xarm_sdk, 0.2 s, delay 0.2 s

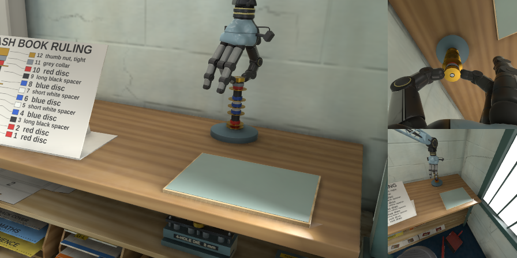R 852 -310 168, 0 0 -100, -99 14 0, 30, tips 0 -28 157, 30 100 175, 0 25 160, -30 95 176. Base. Camera -73 -927 385, 73 61 -32, 65 -76 5
arm.set_servo_cartesian([852.2, -310.3, 168.0, -179.7, 0.2, -98.3])
arm.set_gripper_position(168)
arm.move_thumb(0.0, -28.1, 157.2)
arm.move_index(30.3, 99.6, 174.8)
arm.move_middle(0.0, 25.3, 160.0)
arm.move_ring(-30.3, 94.5, 176.1)
base.move(0.0, 0.0, 0.0)

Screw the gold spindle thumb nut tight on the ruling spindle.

arm.set_servo_cartesian([852.4, -310.6, 167.6, -179.9, 0.2, -98.8])
arm.set_gripper_position(87)
arm.move_thumb(0.0, -24.7, 155.6)
arm.move_index(30.3, 99.5, 174.9)
arm.move_middle(0.0, 16.6, 156.7)
arm.move_ring(-30.3, 94.7, 175.7)
